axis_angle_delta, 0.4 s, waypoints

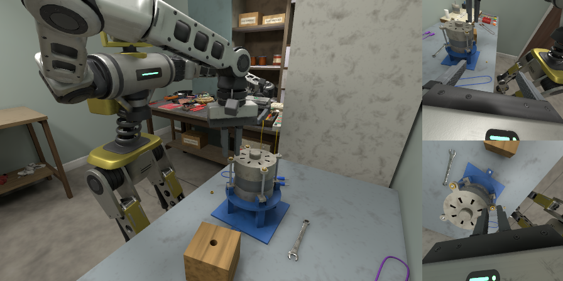R 430 -98 199, 0 1 -100, -83 -55 0, 19. L 374 194 198, -18 -92 -35, -98 19 0, 110. Base. Camera 592 -541 426, -41 83 -39, 90 43 -2

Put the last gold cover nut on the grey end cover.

right position: -3.0 2.0 3.0; rotation: 0.00 0.00 1.00 41.7
left position: 0.0 0.0 0.0
base: 0.0 0.0 0.0
